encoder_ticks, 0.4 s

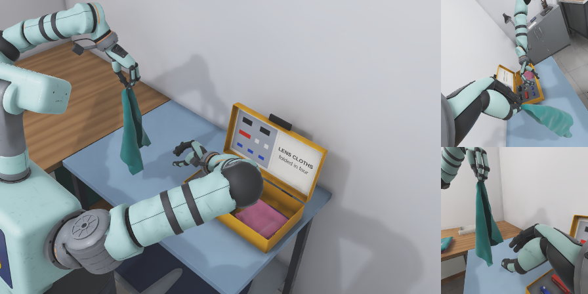R joints 114 61 -126 104 37 39 90, 478 -50 1011, -39 70 -60, 75 62 23, 24, tips 13 21 104, 18 58 105, 3 58 105. L joints 100 71 -53 105 140 -89 24, 460 127 1185, 0 0 -100, -43 90 0, 0, tips 11 -39 102, 17 -47 105, 4 -42 103. Torso joints 226. Base. Camera -219 -754 1910, 60 47 -65, 65 -76 6
3348,2744,612,3226,2465,2491,3073,24,13,21,104,18,58,105,3,58,105,3182,2859,1446,3238,3640,1034,2320,0,11,-39,102,17,-47,105,4,-42,103,226,0,0,2048

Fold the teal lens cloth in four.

3321,2653,638,3107,2362,2639,3058,24,13,21,104,18,58,105,3,58,105,3167,2852,1474,3225,3719,994,2225,0,15,-51,96,17,-34,100,4,-40,101,226,0,0,2048
